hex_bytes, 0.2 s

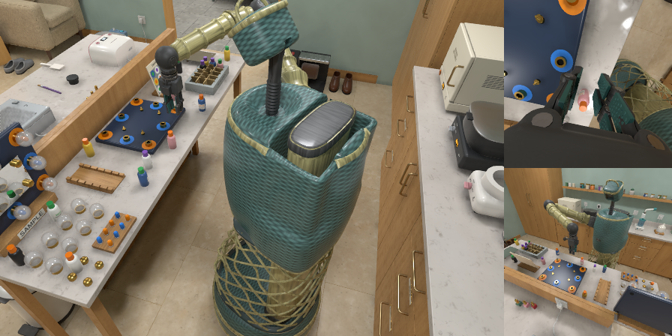R -309 872 1247, 0 100 2, 96 1 -29, 30. Base. Camera 1015, 2 70 71, 100 -2 0

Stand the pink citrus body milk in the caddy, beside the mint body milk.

5D88567F58017D9803BBD800800800
